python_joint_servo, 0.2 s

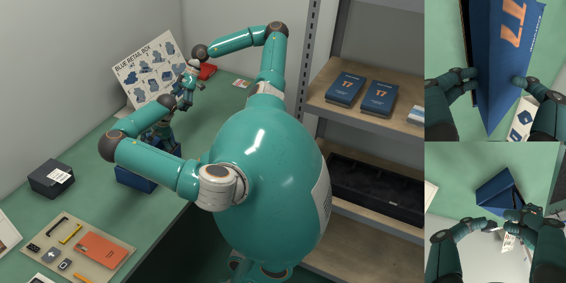R joints 54 109 -42 122 -51 47 61, 418 -279 190, 25 55 -80, -79 59 15, 25, tips 0 -21 129, 12 20 131, -12 20 131. L joints 111 22 -81 99 -105 84 96, 429 -104 118, 30 -3 -95, 95 -10 30, 52, tips 0 34 131, 12 -35 132, -12 -35 133. Torso joints 445. Base. Camera -243 1019 1201, 28 -72 -63, -93 -36 -1
right.servo_j([0.948, 1.907, -0.726, 2.133, -0.898, 0.819, 1.057])
right.gripper.move(0.025)
right.move_thumb(0.000, -0.021, 0.129)
right.move_index(0.012, 0.020, 0.131)
right.move_middle(-0.012, 0.020, 0.131)
left.servo_j([1.932, 0.387, -1.410, 1.730, -1.825, 1.467, 1.678])
left.gripper.move(0.052)
left.move_thumb(0.000, 0.034, 0.131)
left.move_index(0.012, -0.035, 0.132)
left.move_middle(-0.012, -0.035, 0.133)
torso.move(0.445)
base.move(0.000, 0.000, 0.000)

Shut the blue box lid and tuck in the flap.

right.servo_j([0.949, 1.905, -0.725, 2.131, -0.899, 0.822, 1.057])
right.gripper.move(0.024)
right.move_thumb(0.000, -0.022, 0.130)
right.move_middle(-0.012, 0.021, 0.131)
left.servo_j([1.923, 0.377, -1.456, 1.786, -1.930, 1.456, 1.763])
left.gripper.move(0.049)
left.move_thumb(0.000, 0.033, 0.130)
left.move_index(0.012, -0.033, 0.132)
left.move_middle(-0.012, -0.032, 0.133)
